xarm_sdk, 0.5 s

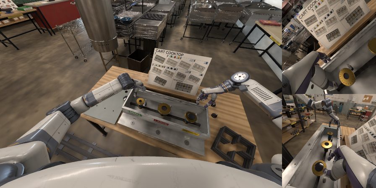R 441 -390 1011, -44 23 -87, 46 89 0, 17, tips 15 24 124, 15 70 125, 6 43 74, -10 40 66, -21 39 59. L 575 17 973, 0 -1 -100, -89 46 -1, 77, tips 15 -1 125, 24 -92 126, 6 -93 126, -10 -40 66, -21 -39 60. Base. Head 0 52. Camera 125 -1 1524, 62 0 -79, 0 -100 0
right.set_servo_cartesian([441.2, -390.0, 1011.5, 180.0, -29.8, 152.5])
right.set_gripper_position(153)
right.move_thumb(14.9, 24.2, 124.2)
right.move_index(15.0, 69.5, 125.2)
right.move_middle(6.2, 43.5, 73.9)
right.move_ring(-10.0, 40.4, 65.8)
right.move_little(-21.0, 39.3, 59.3)
left.set_servo_cartesian([574.9, 17.3, 972.9, -179.6, -0.7, -117.7])
left.set_gripper_position(677)
left.move_thumb(14.9, -0.9, 124.7)
left.move_index(24.1, -92.1, 125.9)
left.move_middle(5.9, -92.7, 125.8)
left.move_ring(-10.1, -40.0, 65.9)
left.move_little(-21.2, -38.8, 59.7)
base.move(0.0, 0.0, 0.0)
head.move(-0.1, 52.0)

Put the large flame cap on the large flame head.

right.set_servo_cartesian([441.5, -389.2, 1011.5, 180.0, -29.8, 152.5])
right.set_gripper_position(151)
right.move_thumb(14.7, 24.3, 124.2)
right.move_index(14.9, 68.5, 125.4)
right.move_middle(6.1, 43.6, 74.2)
right.move_ring(-10.1, 40.5, 65.8)
right.move_little(-20.7, 39.3, 59.4)
left.set_servo_cartesian([586.6, 47.8, 967.8, -179.6, -0.7, -119.4])
left.set_gripper_position(676)
left.move_thumb(14.9, -0.8, 124.7)
left.move_index(24.1, -92.3, 125.9)
left.move_middle(5.8, -92.9, 125.8)
left.move_ring(-10.2, -39.8, 65.9)
left.move_little(-20.9, -38.8, 59.7)
